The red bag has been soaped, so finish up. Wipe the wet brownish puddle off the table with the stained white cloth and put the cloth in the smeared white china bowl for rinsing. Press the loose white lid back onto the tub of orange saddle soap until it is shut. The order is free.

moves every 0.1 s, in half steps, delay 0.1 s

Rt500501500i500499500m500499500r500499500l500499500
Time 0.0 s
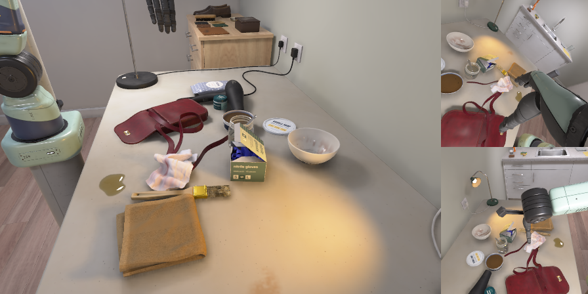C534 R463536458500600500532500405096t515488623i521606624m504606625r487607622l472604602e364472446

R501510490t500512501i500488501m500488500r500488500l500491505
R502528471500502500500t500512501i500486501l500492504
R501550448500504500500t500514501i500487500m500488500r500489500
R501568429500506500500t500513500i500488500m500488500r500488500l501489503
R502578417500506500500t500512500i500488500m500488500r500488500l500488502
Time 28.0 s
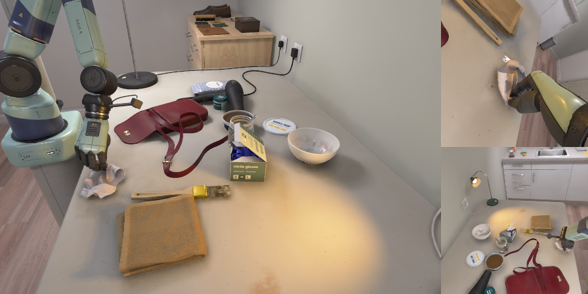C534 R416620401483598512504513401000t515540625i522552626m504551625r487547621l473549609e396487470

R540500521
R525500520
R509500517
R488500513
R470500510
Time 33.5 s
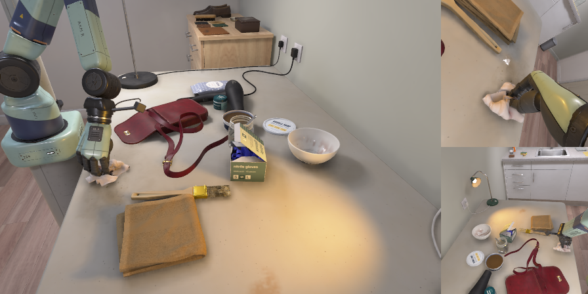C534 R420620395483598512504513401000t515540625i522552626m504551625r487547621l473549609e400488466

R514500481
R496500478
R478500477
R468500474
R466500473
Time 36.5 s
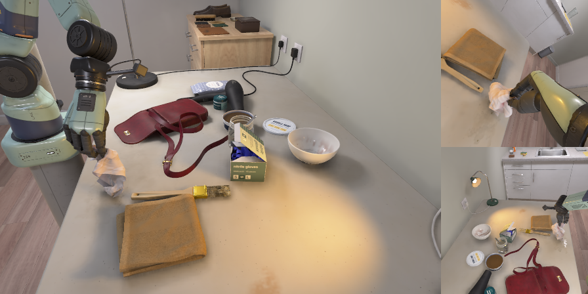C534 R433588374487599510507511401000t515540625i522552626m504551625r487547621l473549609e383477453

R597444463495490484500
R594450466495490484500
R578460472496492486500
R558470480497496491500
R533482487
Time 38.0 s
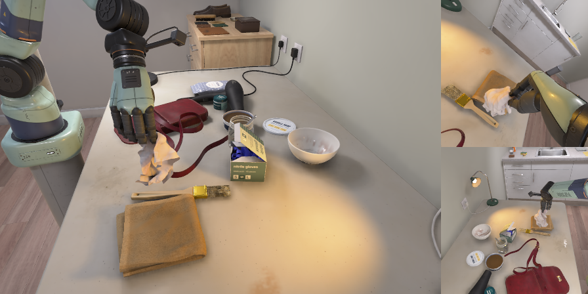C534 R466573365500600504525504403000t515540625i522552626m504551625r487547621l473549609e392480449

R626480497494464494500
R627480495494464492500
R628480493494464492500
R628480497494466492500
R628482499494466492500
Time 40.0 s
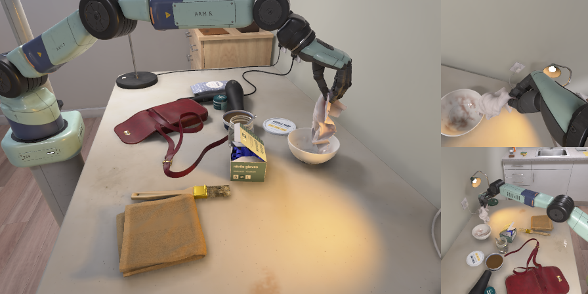C534 R567564398521598496595478479000t515540625i522552626m504551625r487547621l473549609e435525423

R533500569497478495500
R519500539
hold
hold
hold
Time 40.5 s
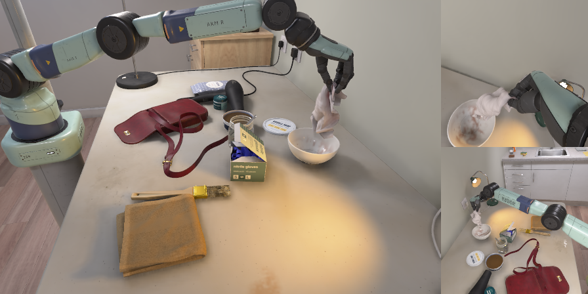C534 R573564409524597497597476491000t515540625i522552626m504551625r487547621l473549609e441537426

hold
hold
hold
R498524501499500502500
R495552503
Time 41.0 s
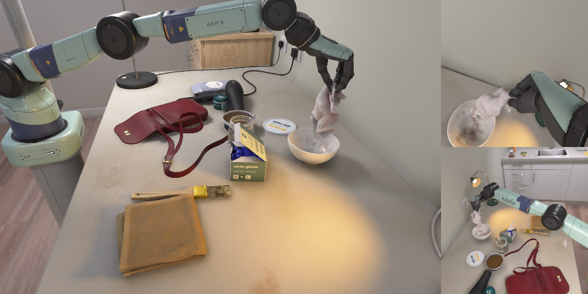C534 R573564409524597498597476491000t515540625i522552626m504551625r487547621l473549609e441537425

R493578504501498504500
R491592503
R491600501501498504500
R491602503
R494596506501498504500
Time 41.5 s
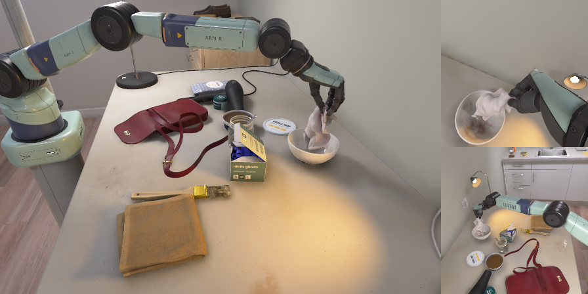C534 R571582410522598498597478492000t515540625i522552626m504551625r487547621l473549609e439532426

R495588509501498504500
R499580510500498506500
R501574511500498506500
R503572511500498506500
R503570511500498506500
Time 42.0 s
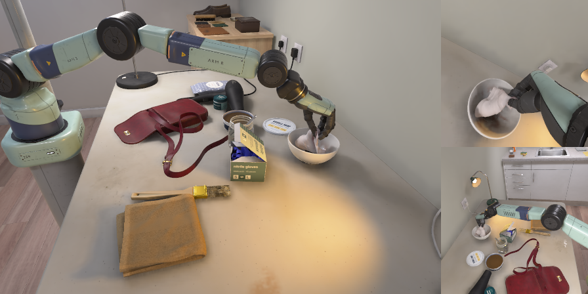C534 R571600412518598499598482493000t515540625i522552626m504551625r487547621l473549609e441537426

R503564511500498506500
R503554509
R502534507t501513495i498493497m500500499r500505501l499505500
R501516504499500502500t500499498i499505499m500509500r500511501l499510501
R499504502t500489499i499513500m500513500r500515501l499516501
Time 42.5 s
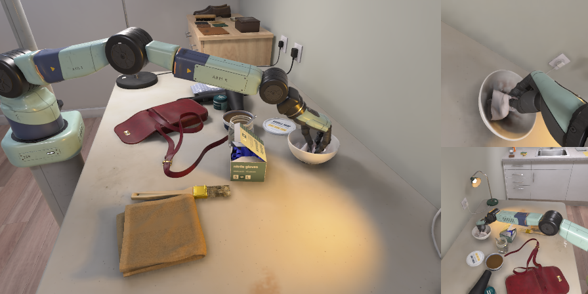C534 R571612414514599499599486494000t515540625i522553626m504552625r487550622l472551609e443546426

Rt501487500i499516500m500513500r500510499l500513500
Ri500510500m500507501r500509499l501507499
Ri500502499r500505500l501504499
Rt500499500
Ri500499500
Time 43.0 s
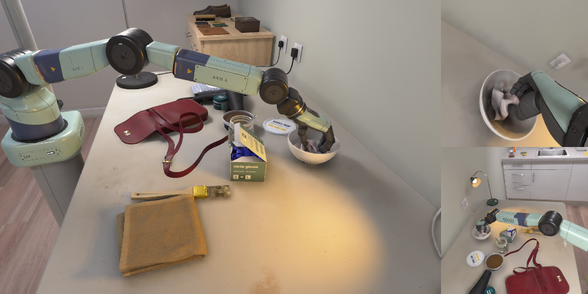C534 R571613414514599499599486494023t515528624i521566625m504566626r487565621l472567609e443547427

hold
hold
R500472500t500489500i500511500m500511499r500511500l500512500
R499444502t500494500i500506500m500506499r500506500l500507500
R497410518499498502500t500484500i500515500m500516500r500512500l500516500
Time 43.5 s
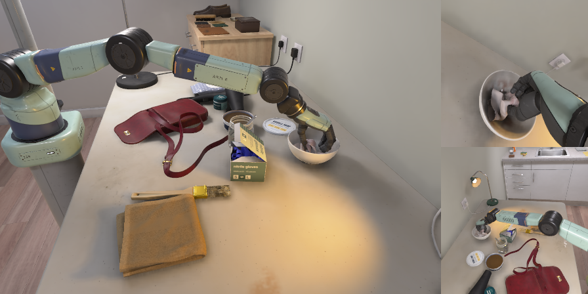C534 R571610414514599499599486494033t515523624i521571625m504571625r487571622l472574609e443546427

R490402539499496504500t500477500i500523500m500523500r500522500l500518498
R482422572498494506500t500470499i500531499m500526501r500527501l500523494
R472456598500494508500t500477498m500522499r500521499l500516494e482430559
R468488620500494508500m500513499r500512499
R466500625498494508500r500507499l500504498
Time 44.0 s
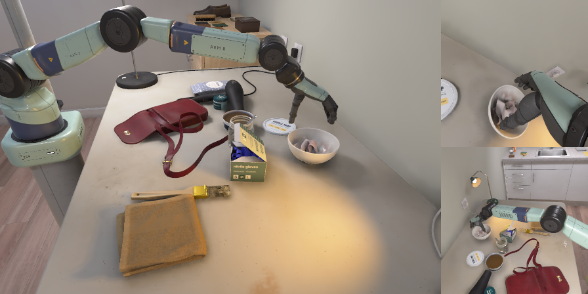C534 R567595427510599499599490498096t515490623i521605625m504603625r487601622l472601604e441534432

R466510625498494508500m500502500l500503498
R466518625498494508500l500502499
R467530622500494508500
R469540616500494508500
R474540592
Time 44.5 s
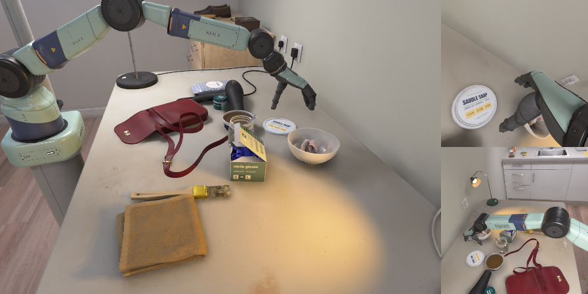C534 R560598455505600498600495502096t515488623i521604625m504607625r487607622l472605602e437525448

R481532569499496504500
R488520538
hold
hold
hold
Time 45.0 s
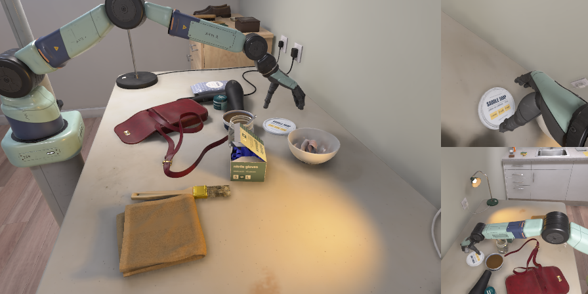C534 R557604466503600497600498504096t515488623i521604625m504607625r487607622l472604602e436526456

hold
hold
hold
hold
Rt500498500i500505499m500501500
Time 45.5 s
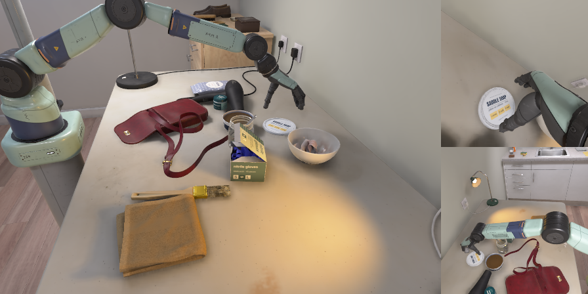C534 R557604466502600497600498504096t515488623i521604625m504607625r487607622l472604602e436526456

Rt500491496i500512494m500507497r500504498l500501499
Rt500484491i500518489m500515491r500512493l499507495
Rt503481487i500519486m500516489r500515490l499511492
Rt502485488i500512490m500515488r501515489l498518484
Ri500508493m500510491
